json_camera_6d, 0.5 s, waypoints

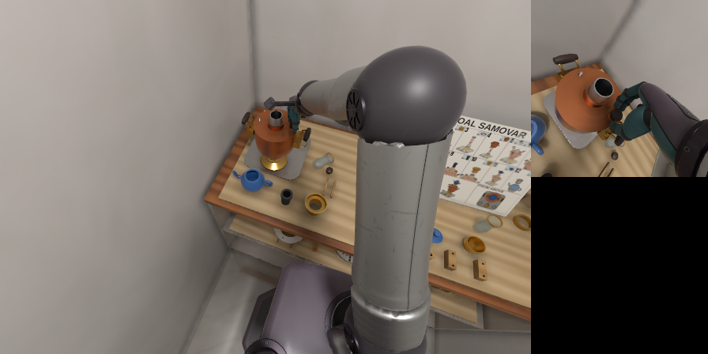R 93 -175 808, 0 51 86, -6 -86 51, 29, tips 15 25 124, 24 69 125, 7 69 126, -10 40 64, -22 39 58. Base. Camera 859, 0 -51 -86
{"arm": {"position": [0.093, -0.175, 0.808], "rotation": [-0.998, 0.050, -0.025, -0.055, -0.857, 0.512], "gripper": 0.029, "thumb": [0.015, 0.025, 0.124], "index": [0.024, 0.069, 0.125], "middle": [0.007, 0.069, 0.126], "ring": [-0.010, 0.040, 0.064], "little": [-0.022, 0.039, 0.058]}, "base": [0.000, 0.000, 0.000]}

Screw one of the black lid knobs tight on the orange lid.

{"arm": {"position": [0.092, -0.175, 0.807], "rotation": [-0.998, 0.050, -0.034, -0.060, -0.856, 0.513], "gripper": 0.020, "thumb": [0.015, 0.029, 0.124], "index": [0.024, 0.064, 0.125], "middle": [0.006, 0.063, 0.126], "ring": [-0.010, 0.040, 0.066], "little": [-0.021, 0.040, 0.059]}, "base": [0.000, 0.000, 0.000]}
